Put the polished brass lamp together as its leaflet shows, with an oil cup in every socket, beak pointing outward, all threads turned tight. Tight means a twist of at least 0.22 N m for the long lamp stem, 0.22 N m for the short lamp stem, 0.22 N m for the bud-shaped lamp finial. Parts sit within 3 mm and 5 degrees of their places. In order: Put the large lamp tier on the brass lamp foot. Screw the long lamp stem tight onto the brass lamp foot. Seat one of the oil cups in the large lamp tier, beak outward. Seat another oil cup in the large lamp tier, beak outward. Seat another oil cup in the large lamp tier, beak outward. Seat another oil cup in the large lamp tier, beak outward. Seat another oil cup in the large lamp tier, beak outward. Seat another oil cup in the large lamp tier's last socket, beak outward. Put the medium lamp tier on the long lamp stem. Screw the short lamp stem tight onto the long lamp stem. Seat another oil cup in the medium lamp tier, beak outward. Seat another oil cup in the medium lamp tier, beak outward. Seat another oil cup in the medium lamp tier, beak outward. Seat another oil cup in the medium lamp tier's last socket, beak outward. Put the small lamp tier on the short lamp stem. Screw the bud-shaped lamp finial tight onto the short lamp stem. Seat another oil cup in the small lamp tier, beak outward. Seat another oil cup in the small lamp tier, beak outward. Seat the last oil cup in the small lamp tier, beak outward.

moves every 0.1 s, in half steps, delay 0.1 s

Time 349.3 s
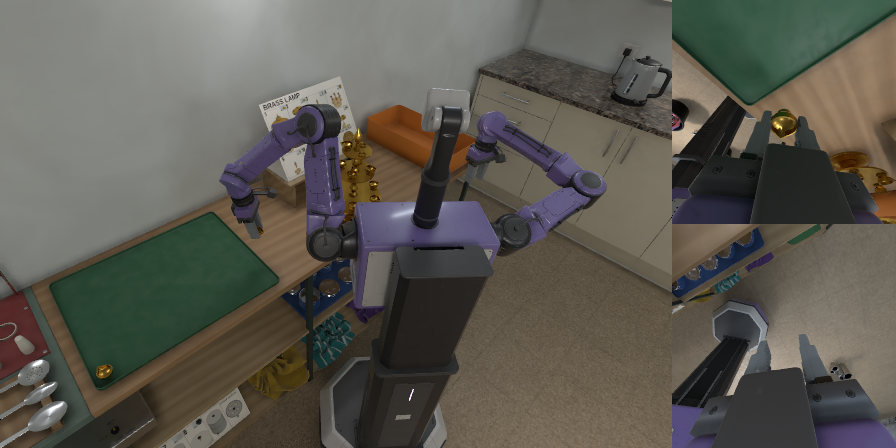C541 R631702542500600500588500548042e684664479 L444721489520598497512500599036e495613468

L584408614500568498500
L588408610500564498500
L594410608500560498500
L600412603502556498500
L607414601502552498500
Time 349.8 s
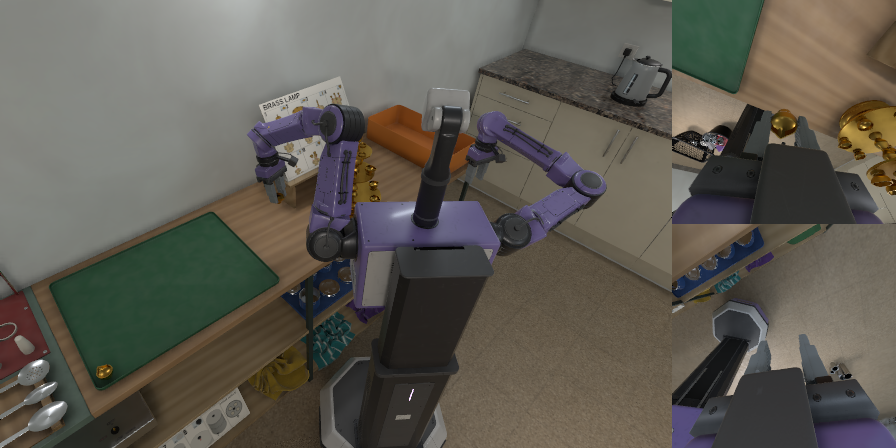C541 R631702542500600499588500548042e684663479 L463701513516598488558501582036e509612466

L613416596502548498500
L621418590500542498500
L626422585500538498500e508506505
L632426579500532498500e493504509
L636428575502528498500e487506515
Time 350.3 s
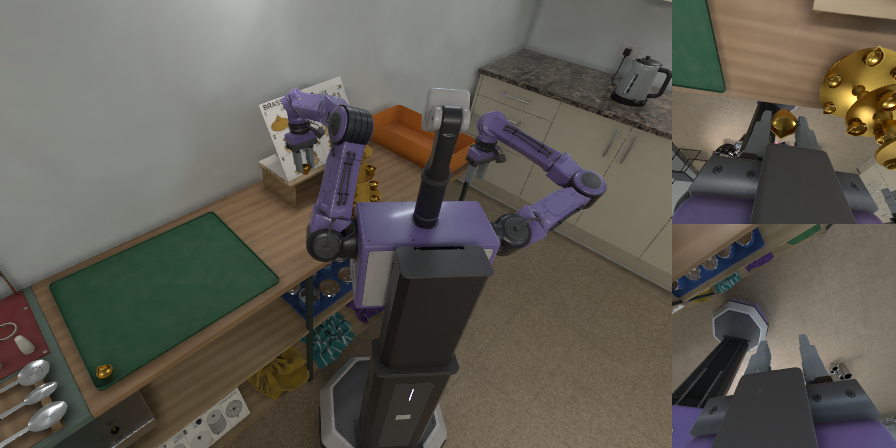C541 R631702542500600500588500548042e684664479 L486685532512598483580501560036e512613466

L641432568502522498500e481506521
L645436564502518498500e490514531
L648446556502516498500e491518541
L644458550502512498500e499526546
L627482539e499526544
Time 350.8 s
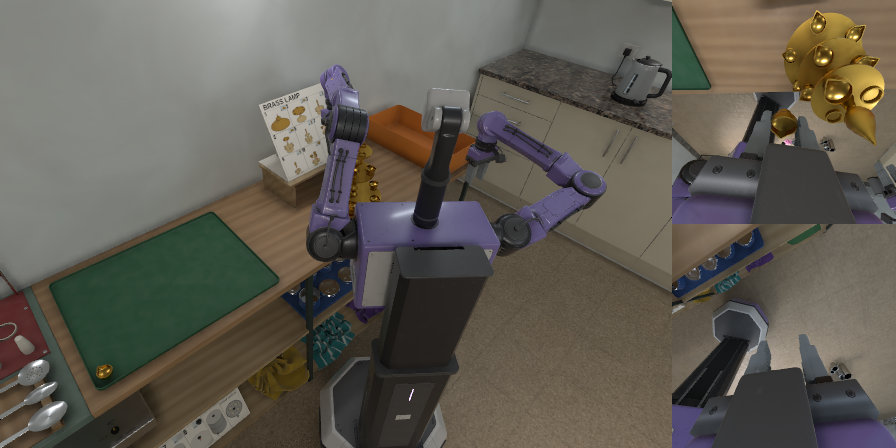C541 R631702542500600500588500548042e684664479 L514672545509598481588501547036e510616472

L602506529500504496500e505524538
L565526517e506516524
L535534510e499508514
L512526503e494502504
Le494500500
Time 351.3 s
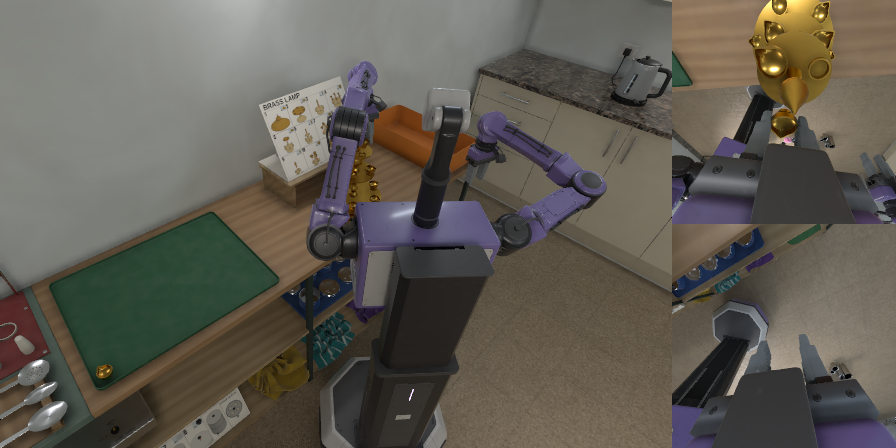C541 R631702542500600499588500548042e684663479 L530675550509598481589500545036e511619477

L500504500502500500500
hold
hold
hold
L496510504
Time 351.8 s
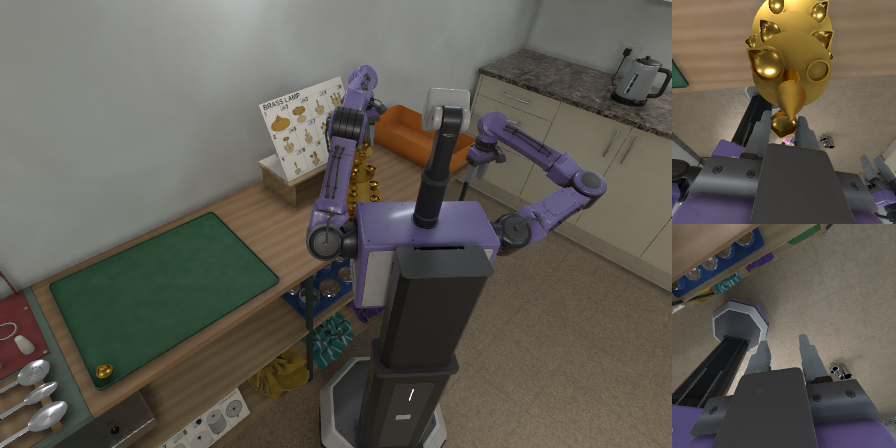C541 R631702542500600499588500548042e684663479 L531676550510598482589500545036e511619477

L495522508
L495532510
L497532510
L498526506500500502500
L498518502
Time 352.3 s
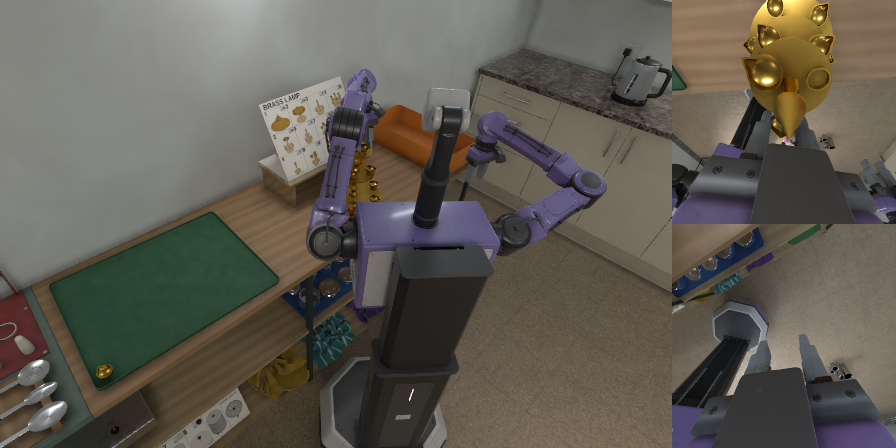C541 R631702542500600499588500548042e684663479 L530680551510598482589500545036e511620479

L498510500
hold
hold
L500500500
hold
hold
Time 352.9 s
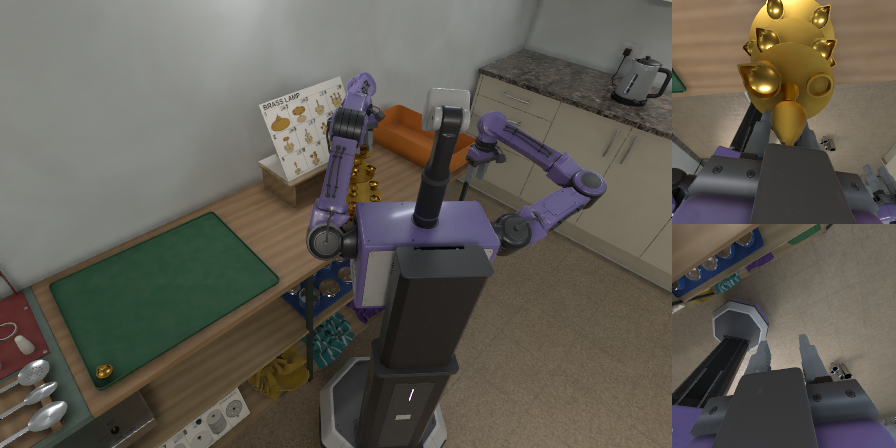C541 R631702542500600499588500548042e684663479 L530683552509598482589500545036e512621479

L500498498500500500510
hold
L500496500
L500492500
L500482500500500498500
L500466500500500498503
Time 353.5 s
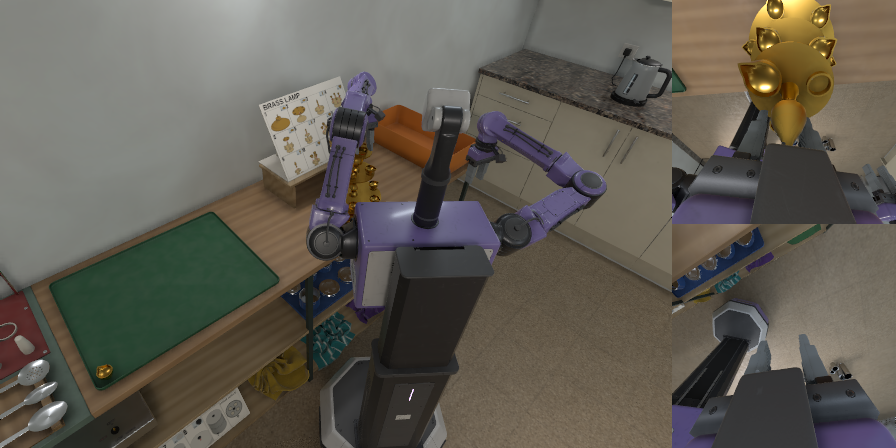C541 R631702542500600500588500548042e684663479 L530682552509598482589500545046e511621479

L498432500502498500500
L492400501502496502504
L468380500504492502500
L438380500506488504500
L396402501506486504500
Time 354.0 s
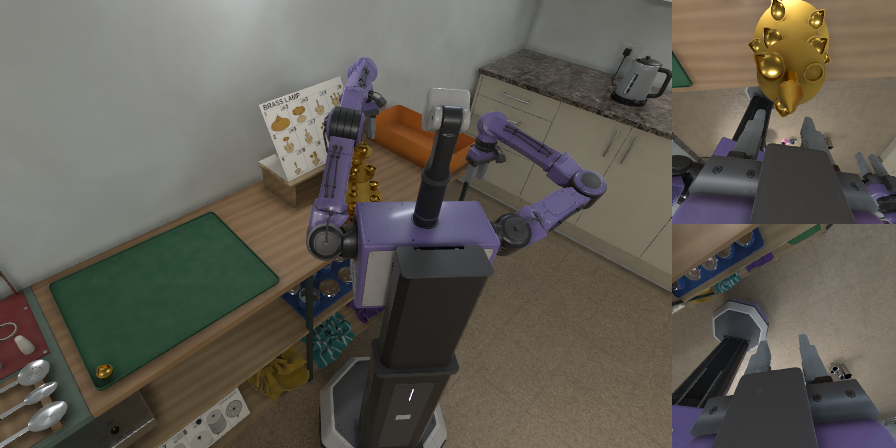C541 R631702542500600500588500548042e684663479 L528666552509598483588500547053e507619478

L364430500506486504500
L343462497506486504500
L333486494508486505500
L331504488508484505500
L330514484509484507500
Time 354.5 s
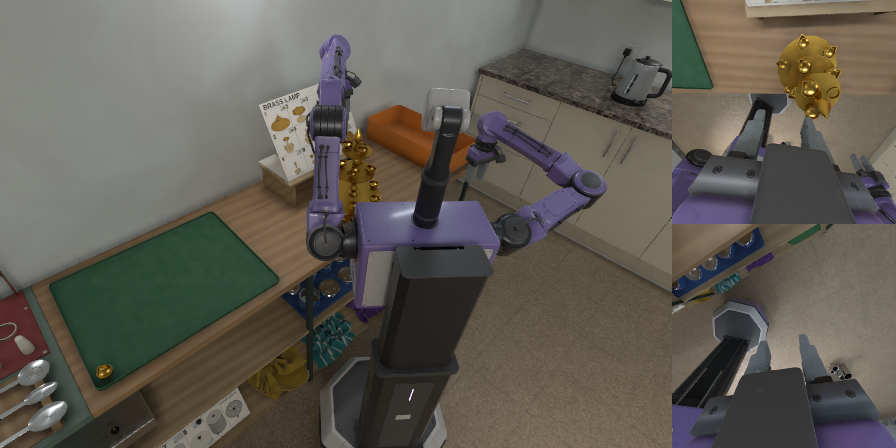C541 R631702542500600499588500548042e684663479 L500655551508599490583499556053e495616474

L332520478509484507500
L332524476507484508500
L333526470507484508500
L333530466509482507500
L337532457509482509500
